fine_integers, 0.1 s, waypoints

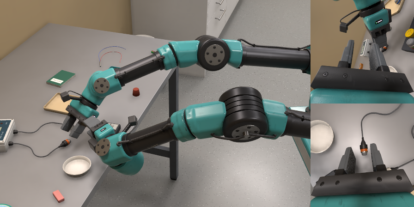R 951 -50 53, 58 46 -67, 69 -71 12, 35. L 865 30 129, 57 -82 3, -13 -12 -98, 36. Camera 690 1165 1000, -2 -82 -57, -100 4 -3
95142,-5036,5333,-24749,-10811,-11568,3534,86478,2995,12894,-7682,18492,-20066,3591

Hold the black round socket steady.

96533,-3987,4156,-24401,-10532,-12336,3534,86494,3035,12903,-7725,18478,-20066,3591
